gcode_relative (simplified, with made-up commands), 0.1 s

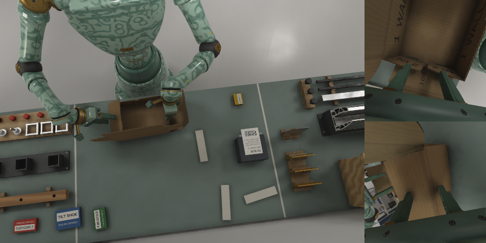R 449 -117 98, 1 68 -73, 2 -73 -68, 54. L 445 136 84, 9 -15 -98, -100 -4 -8, 60. Base. Camera 777 156 1160, -24 4 -97, 16 99 0

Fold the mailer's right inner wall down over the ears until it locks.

T1 G91 G1 X1.8 Y3.5 Z-3.3 A-4.4 B-2.0 C-1.2 S69.6
T2 G91 G1 X0.0 Y0.0 Z0.0 A0.0 B0.0 C0.0 S60.4
